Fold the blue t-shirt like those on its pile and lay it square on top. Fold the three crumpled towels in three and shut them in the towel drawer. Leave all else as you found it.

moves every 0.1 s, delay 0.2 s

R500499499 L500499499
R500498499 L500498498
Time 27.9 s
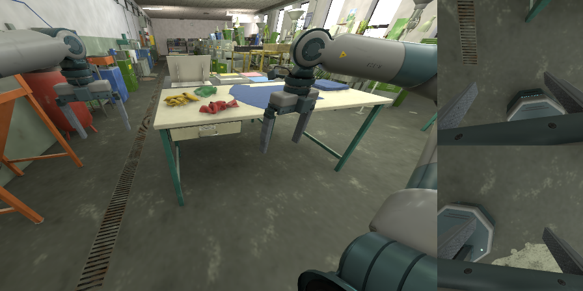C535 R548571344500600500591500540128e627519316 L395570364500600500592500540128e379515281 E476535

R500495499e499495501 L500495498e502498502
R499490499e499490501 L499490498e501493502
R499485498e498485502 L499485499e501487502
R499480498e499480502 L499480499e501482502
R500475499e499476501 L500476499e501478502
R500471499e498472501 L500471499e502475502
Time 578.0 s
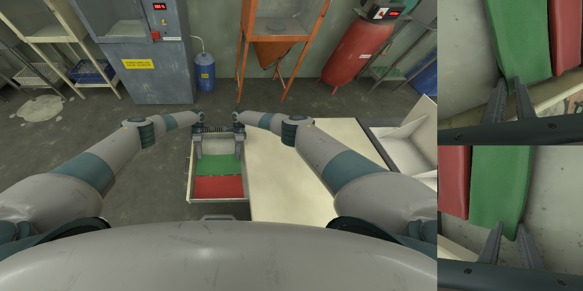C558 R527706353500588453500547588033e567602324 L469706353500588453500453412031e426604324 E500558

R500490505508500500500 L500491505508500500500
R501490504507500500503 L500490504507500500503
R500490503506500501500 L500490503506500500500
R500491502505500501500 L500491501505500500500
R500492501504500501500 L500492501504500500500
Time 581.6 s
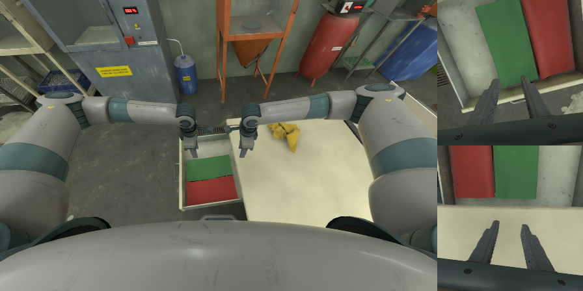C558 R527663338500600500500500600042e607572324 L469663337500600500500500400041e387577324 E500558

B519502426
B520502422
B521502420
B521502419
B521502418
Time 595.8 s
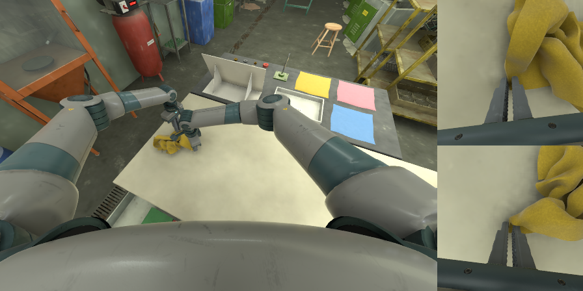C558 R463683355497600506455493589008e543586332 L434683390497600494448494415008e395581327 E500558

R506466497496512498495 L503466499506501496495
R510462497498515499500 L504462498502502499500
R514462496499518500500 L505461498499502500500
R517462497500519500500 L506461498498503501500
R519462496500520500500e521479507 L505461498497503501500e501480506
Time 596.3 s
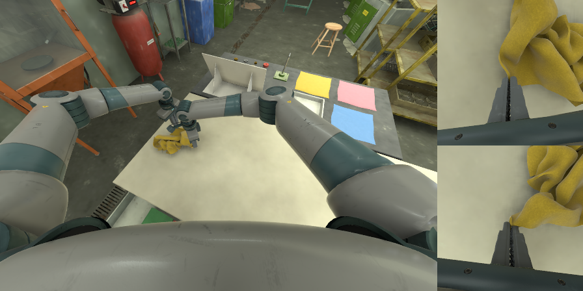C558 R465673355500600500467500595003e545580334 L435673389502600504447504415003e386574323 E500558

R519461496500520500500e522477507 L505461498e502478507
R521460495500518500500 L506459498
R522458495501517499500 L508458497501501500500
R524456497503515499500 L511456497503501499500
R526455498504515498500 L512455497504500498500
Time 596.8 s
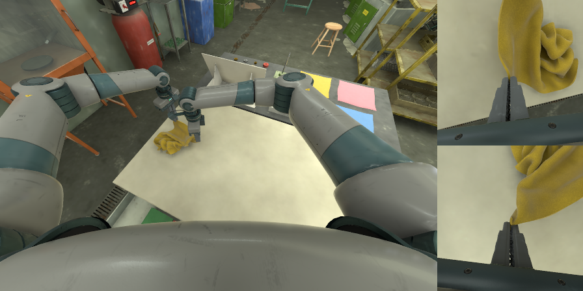C558 R472656353500600501495499600003e554571337 L437657389501600501444501417003e384565324 E500558

R529454499505514498500 L514454497504500498500
R530454499505514498500 L516453497504499498500
R532454500505513499500 L518453496504499498500e500478502
R532453500504513499500 L519453496504499498500e501477502
R533454501504513498500 L520454496505500498500e500477501
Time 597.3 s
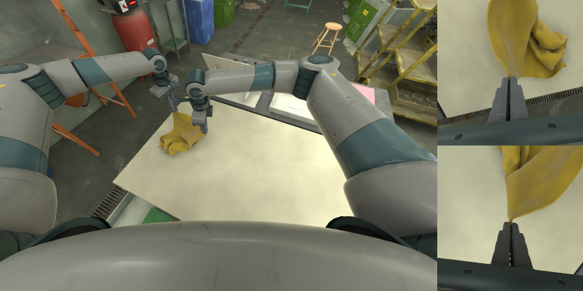C558 R483638353502600507516493598003e565559339 L442638388503600507444507417003e380556324 E500558

R532455501505512498500 L521455496505500497500
R532456503505510498500e524468496 L522456497505499497500
R532456504506506498500 L523455499505498496500
R532456506506504497500 L525456501506497496500
R533457507506503497500 L526456502506497496500
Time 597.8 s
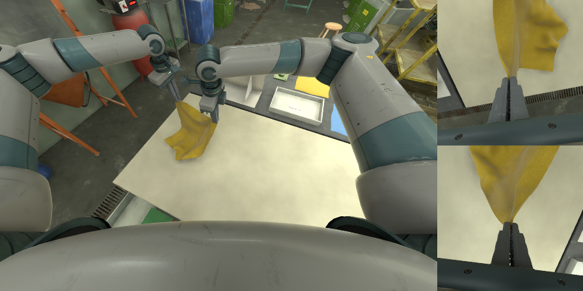C558 R496619354506599514533485593003e577547338 L450619387506599513446515417003e380547323 E500558

R534457510506503497500 L528457504506497497500
R535457511507503497500 L530457505506497497500
R535458512507503497500 L532458506506497496500
R535458512507503497500 L532458507506497496500e520480509
R535459513507502498500 L532459508506497496500e520480508
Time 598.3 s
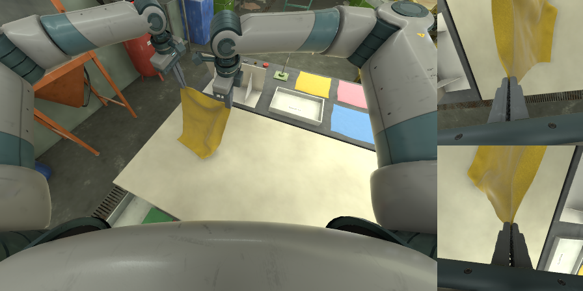C558 R510600358510597522537476590003e587534334 L460601388511597522450524417003e383539325 E500558

R536460514507502498500 L532459509507497496500
R537462514507502497500 L533461509507497496500
R537462514507502497500 L534462509507498496500
R538463515507502497500 L534464510507498496500
R539465515507501497500e526483482 L535465511508498496500
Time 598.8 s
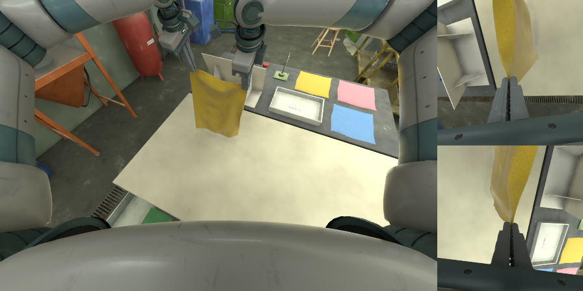C558 R524584364514594531539466586003e599524328 L473584392515594531455534417003e391531328 E500558

R539466516508501496500 L535466512508498496500
R540467517508501496500 L537466513508499495500
R541468518508500496500 L538467514508499495500
R541469519508500496500 L538469516508499496500e532486507
R538472517508500496500 L536472516507499496500
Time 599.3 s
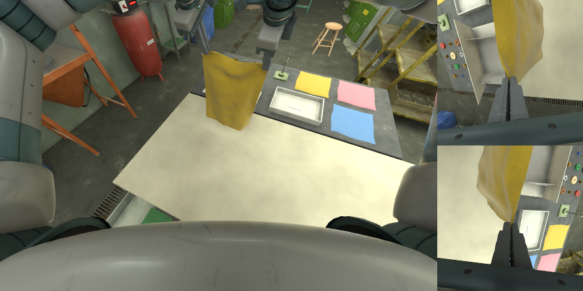C558 R541569371519590540538456581003e609517320 L488569397519590540460545420003e401524331 E500558

R535475516507500497500 L533475514507499496500
R528480512506500497500 L526480511506499497500
R521484510 L519484508505499498500
R512490505503500498500 L512490505
R505494502
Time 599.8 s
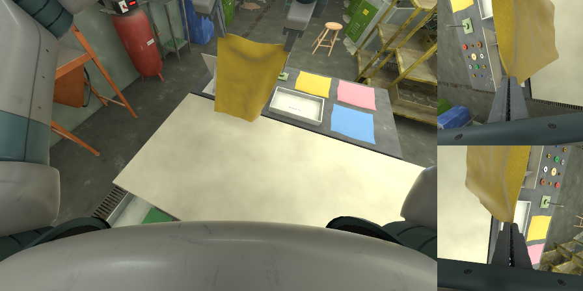C558 R556558378523584549536446576003e618514313 L503558404523584549463554424003e412519334 E500558

L501498500501500499500
hold
L498499498
hold
hold
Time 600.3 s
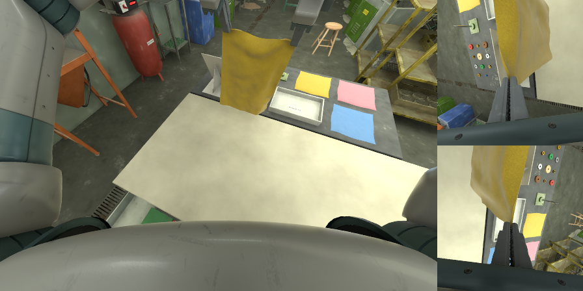C558 R560556380524583550535444575003e620514312 L506556405524583551464556425003e416518334 E500558

hold
R497499498 L497499498
hold
hold
hold
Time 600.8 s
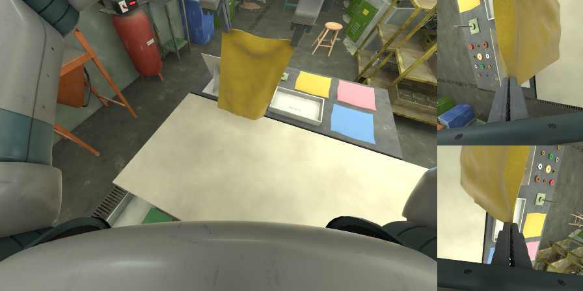C558 R560556380524583550535444575003e620514312 L506556405524583551464556425003e415518334 E500558

hold
hold
hold
hold
hold
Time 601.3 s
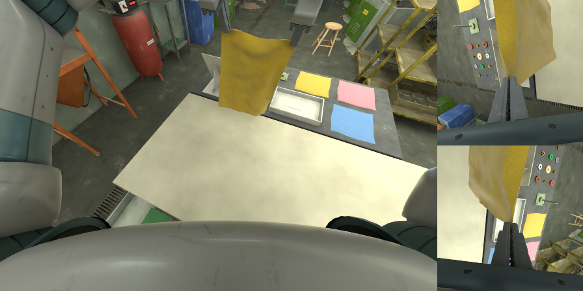C558 R559556380524583550535444575003e620514312 L506556405524583551464556425003e415518334 E500558

hold
hold
hold
hold
hold
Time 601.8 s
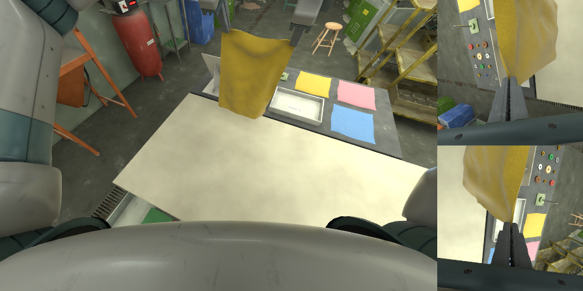C558 R559556380524583550535444575003e620514312 L506556405524583551465556425003e415518334 E500558

hold
hold
hold
hold
hold
